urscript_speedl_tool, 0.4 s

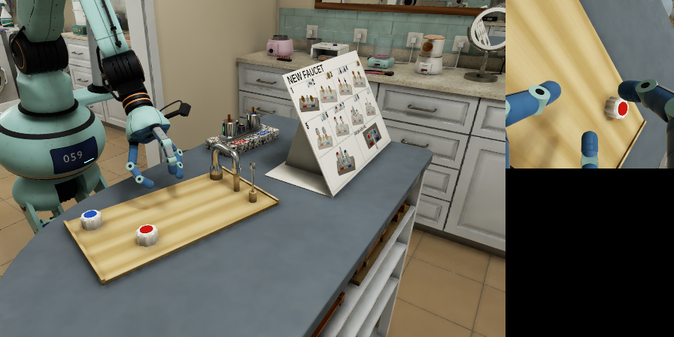R -180 361 692, 41 74 -54, -46 -34 -82, 62, tips 0 -39 146, 34 19 147, -34 19 146. Camera 1292, 0 45 89, 100 0 0

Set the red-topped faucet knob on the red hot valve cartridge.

speedl(in_tool([-0.024, 0.153, 0.125, -0.20, -0.04, 0.22]), a=5)
rq_move(145)
set_thumb([0.000, 0.000, 0.000])
set_index([0.000, 0.000, 0.000])
set_middle([0.000, 0.000, 0.000])
